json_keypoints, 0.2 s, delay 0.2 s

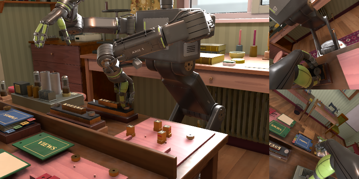R 562 -104 289, 0 0 -100, 100 0 0, 96, tips 15 -12 123, 21 106 124, 4 106 125, -13 107 122, -28 104 102. L 414 136 61, 0 0 -100, 90 43 0, 26, tips 15 -26 124, 24 -67 125, 6 -68 125, -10 -41 60, -22 -40 55. Base. Camera 1055 902 375, -65 -72 -25, -74 67 -3
{"right": {"points": [562.5, -104.3, 409.3, 504.2, -104.3, 289.4, 620.2, -104.3, 289.2], "thumb": [14.9, -12.0, 123.1], "index": [21.1, 105.6, 124.2], "middle": [3.9, 106.3, 125.3], "ring": [-12.6, 106.7, 121.6], "little": [-28.2, 104.4, 102.2]}, "left": {"points": [414.1, 136.0, 181.0, 434.7, 146.1, 61.0, 393.2, 126.2, 61.0], "thumb": [15.1, -26.4, 124.4], "index": [24.2, -67.1, 125.1], "middle": [6.4, -67.7, 125.0], "ring": [-9.7, -41.1, 60.4], "little": [-21.9, -39.6, 54.7]}, "base": [0.0, 0.0, 0.000]}

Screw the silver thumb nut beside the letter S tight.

{"right": {"points": [562.3, -104.0, 409.2, 504.1, -104.1, 289.2, 620.1, -104.1, 289.1]}, "left": {"points": [412.3, 137.7, 180.8, 418.9, 160.1, 60.9, 405.8, 115.6, 60.8], "thumb": [15.3, -26.2, 124.4], "index": [24.2, -66.9, 125.2], "middle": [6.7, -67.6, 124.9], "ring": [-9.7, -40.1, 64.6], "little": [-21.0, -39.4, 59.4]}, "base": [-0.1, 0.2, 0.000]}
